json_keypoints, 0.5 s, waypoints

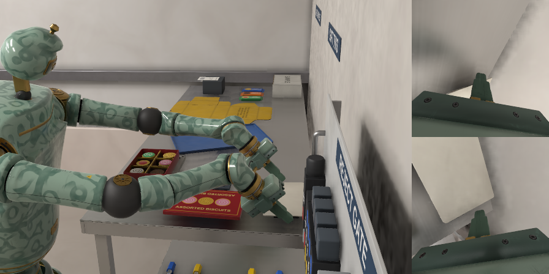R 815 -101 39, 70 6 -71, 71 -15 68, 0. L 835 138 39, 69 -16 -71, 72 5 69, 0. Base. Camera 623 -1121 651, -1 94 -35, 100 0 -3
{"right": {"points": [731.7, -107.9, 124.3, 808.2, -99.2, 31.7, 822.5, -102.1, 45.4]}, "left": {"points": [751.8, 157.1, 123.3, 841.8, 138.1, 45.6, 827.5, 137.1, 31.7]}, "base": [0.0, 0.0, 0.000]}

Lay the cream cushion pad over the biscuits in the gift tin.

{"right": {"points": [732.1, -95.1, 125.2, 808.7, -86.4, 32.7, 822.9, -89.4, 46.4]}, "left": {"points": [750.5, 145.1, 124.2, 840.7, 126.4, 46.6, 826.3, 125.4, 32.7]}}
